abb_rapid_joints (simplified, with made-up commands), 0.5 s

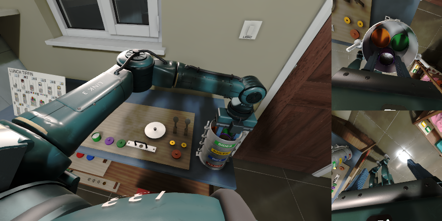R joints 148 92 -118 127 -72 115 -111, 281 -381 380, 0 1 -100, -48 -88 -1, 110. L joints 92 2 -100 76 94 -81 84, 464 -57 205, 0 0 -100, 19 -98 0, 47. Torso joints 481. Base. Head 23 43. Camera 106 32 614, 67 29 -68, 39 -92 0
T_ROB_R: MoveAbsJ [148.5,92.2,-118.2,127.3,-71.6,114.7,-111.5], v10, fine, tool0;
T_ROB_R: g_MoveTo 110.0;
T_ROB_L: MoveAbsJ [91.5,2.0,-100.2,75.7,94.1,-80.8,84.4], v10, fine, tool0;
T_ROB_L: g_MoveTo 47.2;
Set_torso [480.9];
Set_base [0.0,0.0,0.0];
Set_head [23.0,42.9];

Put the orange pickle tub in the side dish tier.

T_ROB_R: MoveAbsJ [148.6,91.9,-118.1,127.2,-71.4,114.7,-111.3], v10, fine, tool0;
T_ROB_L: MoveAbsJ [99.1,5.9,-96.8,80.2,99.9,-85.9,87.2], v150, fine, tool0;
T_ROB_L: g_MoveTo 58.2;
Set_torso [479.6];
Set_head [22.8,42.9];
